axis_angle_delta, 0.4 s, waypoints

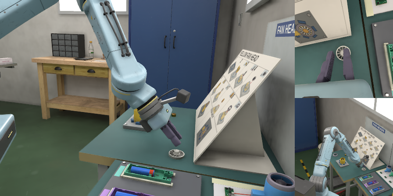R 614 -121 47, 56 -34 -75, -52 -85 -1, 22. Base. Camera 378 -584 298, 31 91 -27, 95 -31 3

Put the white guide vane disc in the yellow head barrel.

position: 0.1 0.1 -2.2; rotation: 0.00 0.00 -1.00 0.5
base: 0.0 0.0 0.0
